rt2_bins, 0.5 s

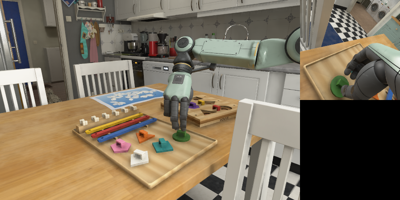R 500 24 61, 0 0 -100, 3 100 -1, 25, tips 20 34 148, 31 78 150, 9 78 150, -13 48 79. Camera 376 633 321, 34 -90 -28, -94 -35 -2

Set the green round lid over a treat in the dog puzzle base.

0 128 128 109 128 128 129 199 128 128 128 128 128 128 128 128 128 128 128 128
